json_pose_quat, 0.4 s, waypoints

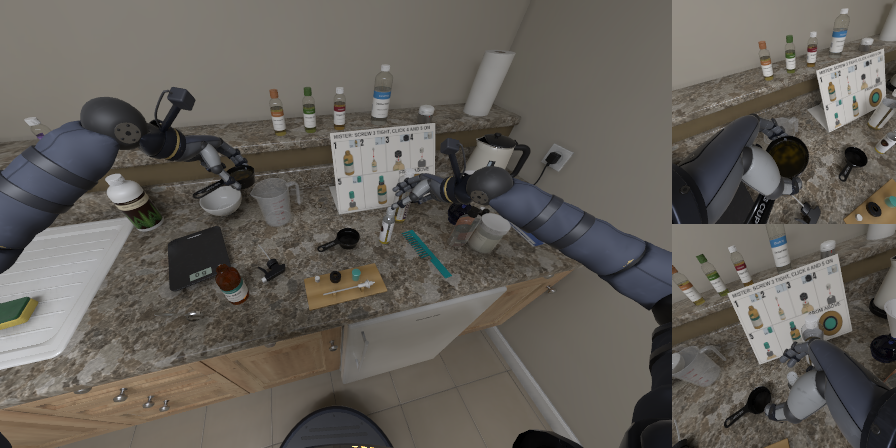R 605 -195 1137, 18 73 -66, 93 -34 -12, 66, tips 15 6 124, 24 87 126, 6 88 125, -10 40 66, -21 39 59. L 600 202 1223, 2 -50 -86, -100 -4 0, 59, tips 15 -9 124, 24 -84 126, 6 -82 125, -10 -42 58, -22 -40 53. Base. Head -3 45. Camera 132 -4 1517, 71 -4 -71, -5 -100 0
{"right": {"position": [0.605, -0.195, 1.137], "rotation": [0.280, -0.761, -0.502, -0.301], "gripper": 0.066, "thumb": [0.015, 0.006, 0.124], "index": [0.024, 0.087, 0.126], "middle": [0.006, 0.088, 0.125], "ring": [-0.010, 0.040, 0.066], "little": [-0.021, 0.039, 0.059]}, "left": {"position": [0.600, 0.202, 1.223], "rotation": [0.182, 0.696, -0.669, 0.186], "gripper": 0.059, "thumb": [0.015, -0.009, 0.124], "index": [0.024, -0.084, 0.126], "middle": [0.006, -0.082, 0.125], "ring": [-0.010, -0.042, 0.058], "little": [-0.022, -0.040, 0.053]}, "base": [0.000, 0.000, 0.000], "head": [-0.050, 0.784]}

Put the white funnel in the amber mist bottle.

{"right": {"position": [0.608, -0.214, 1.138], "rotation": [0.250, -0.764, -0.517, -0.295], "gripper": 0.049, "thumb": [0.015, 0.017, 0.124], "index": [0.024, 0.078, 0.126], "middle": [0.006, 0.078, 0.125]}, "left": {"gripper": 0.044, "thumb": [0.015, -0.016, 0.124], "index": [0.023, -0.080, 0.126], "middle": [0.006, -0.079, 0.125], "ring": [-0.010, -0.042, 0.057], "little": [-0.021, -0.040, 0.053]}}
